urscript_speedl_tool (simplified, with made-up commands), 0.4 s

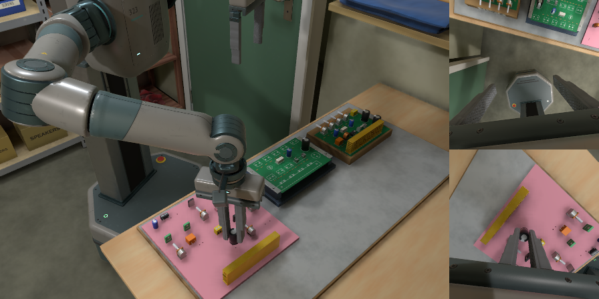R 3 690 549, 4 100 -2, -95 5 32, 20. L 52 489 1033, 0 100 0, -47 0 -88, 128. Base. Camera 753, -2 64 77, 100 2 0

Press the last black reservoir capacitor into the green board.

right: speedl(in_tool([-0.130, -0.053, -0.085, -0.09, -0.01, -0.50]), a=5)
right: rq_move(254)
left: speedl(in_tool([0.000, 0.000, 0.000, 0.00, 0.00, 0.00]), a=5)
left: rq_move(0)
set_base([0.000, 0.000, 0.000])
